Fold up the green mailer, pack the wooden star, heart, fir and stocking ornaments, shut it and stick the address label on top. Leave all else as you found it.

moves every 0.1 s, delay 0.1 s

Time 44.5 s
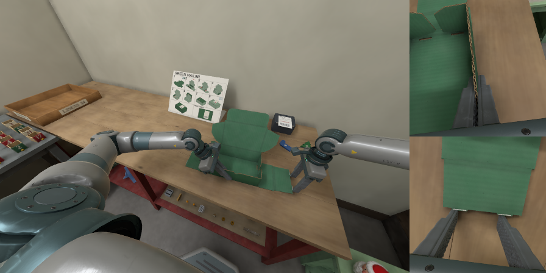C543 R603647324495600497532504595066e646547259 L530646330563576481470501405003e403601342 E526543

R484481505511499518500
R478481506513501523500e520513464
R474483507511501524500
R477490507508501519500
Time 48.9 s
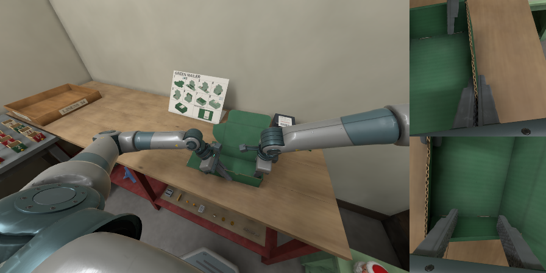C543 R563637340518591538528458587066e618531287 L531646330562576481469501405003e405601343 E526543

R506493503511521496500
R505506501504516498500
R503515500
R502519499e493513507
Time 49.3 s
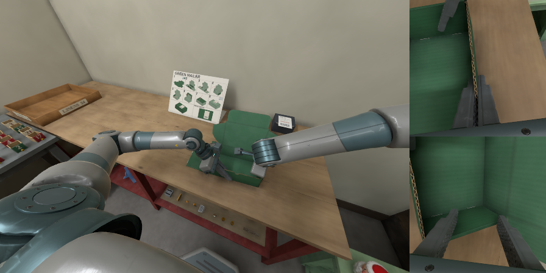C543 R564635341530584545541446573066e613535291 L531647330562576481469501405003e405601343 E526543

R501517499e496511505
hold
R501516499
hold
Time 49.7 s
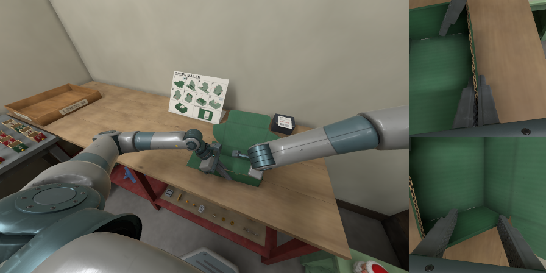C543 R565636342533581548540442571068e612536293 L531647330562576481469502405003e405601343 E526543

hold
hold
R502503498
R502493498494498503500
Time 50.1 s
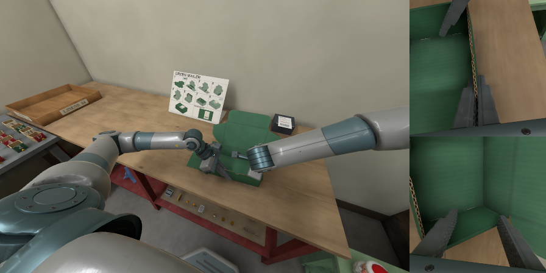C543 R565636343534580549540441570068e611536294 L531647331562576481469502405003e405601344 E526543

R499491498494488503500
R496493497494479503500e521485482
R493505495485480506500e515486486
R493519494473487509500e509496493
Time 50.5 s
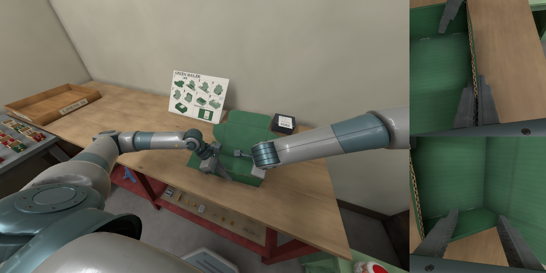C543 R564634341525584548532446578066e616532288 L531646330562576481469501405003e404601343 E526543

R493529492462494512500e509523499
R493534491457497515500e510551503
R494527490464499514500e509553503
R498517491477499509500e503535503
